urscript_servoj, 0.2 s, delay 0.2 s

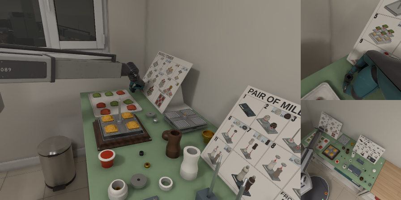R joints -45 80 308 31 -44 -6, 610 700 23, -32 33 -89, 72 70 0, 6, tips 15 29 122, 15 64 123, 6 36 87, -9 32 78, -19 32 70. Torso joints 688. Base. Camera 651 -471 452, 6 92 -40, 100 -5 4
servoj([-0.7791, 1.4018, 0.308, 0.5396, -0.7721, -0.0998])
rq_move(238)
set_thumb([0.015, 0.029, 0.122])
set_index([0.015, 0.064, 0.123])
set_middle([0.006, 0.036, 0.087])
set_ring([-0.009, 0.032, 0.078])
set_little([-0.019, 0.032, 0.070])
set_torso([0.688])
set_base([0.000, 0.000, 0.0000])

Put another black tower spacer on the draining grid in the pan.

rq_move(255)
set_thumb([0.016, 0.038, 0.119])
set_index([0.016, 0.057, 0.121])
set_middle([0.006, 0.035, 0.083])
set_ring([-0.009, 0.031, 0.075])
set_little([-0.017, 0.031, 0.067])
set_base([0.000, 0.000, 0.0001])
